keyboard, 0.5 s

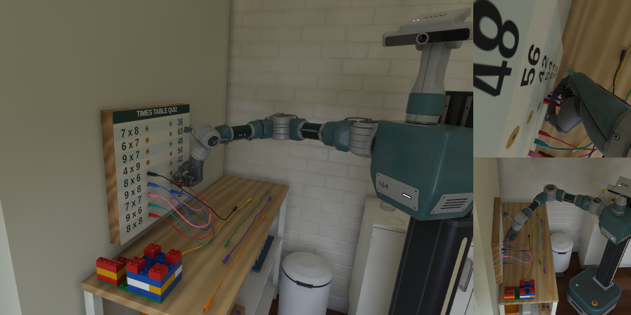R -209 364 937, -69 60 -41, 23 71 67, 0, tips 16 36 107, 18 57 108, 6 45 63, -10 43 56, -22 42 51. Base. Camera 511, 1 26 97, 100 -5 0

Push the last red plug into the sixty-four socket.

> d1 z8 thumb -1 -14 4 index -2 13 3 middle 0 -1 1 little 0 -1 1
